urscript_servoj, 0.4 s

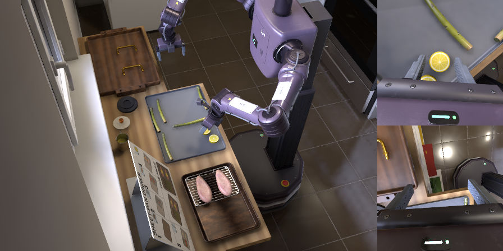R joints 121 37 -133 102 -74 19 -122, 468 -266 152, -10 -15 -98, -99 5 9, 110. L joints 87 54 -115 123 -46 -22 -77, 409 130 37, 25 -26 -93, -72 -70 0, 58. Torso joints 780. Base. Camera 803 1324 1592, -16 -61 -78, -96 26 -1
servoj([2.1123, 0.6543, -2.3260, 1.7720, -1.2855, 0.3361, -2.1233]) # right
rq_move(0) # right
servoj([1.5212, 0.9505, -2.0107, 2.1382, -0.7990, -0.3817, -1.3525]) # left
rq_move(121) # left
set_torso([0.780])
set_base([0.000, 0.000, 0.0000])

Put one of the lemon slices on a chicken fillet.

servoj([2.1182, 0.6551, -2.3246, 1.7736, -1.2903, 0.3404, -2.1245]) # right
servoj([1.5045, 0.9374, -2.0462, 2.1122, -0.7461, -0.3943, -1.3833]) # left
set_torso([0.777])
set_base([0.000, 0.000, 0.0002])
